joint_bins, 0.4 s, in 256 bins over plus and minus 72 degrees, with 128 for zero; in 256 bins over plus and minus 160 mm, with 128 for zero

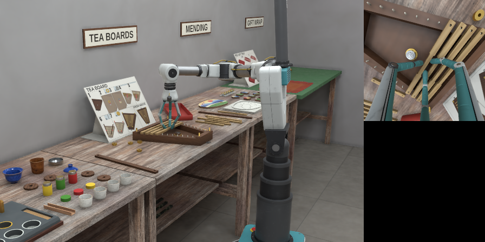R joints 84 42 -78 88 -99 94 -124, 583 -169 49, 0 0 -100, 98 -20 0, 27, tips 0 -10 199, 20 14 200, -20 15 199. Torso joints 285. Base. Camera -212 1920 687, 32 -91 -26, -94 -33 1

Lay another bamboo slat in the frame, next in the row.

130 130 129 129 130 131 129 47 128 127 128 130 129 128 127 129 128 128 128 128 128
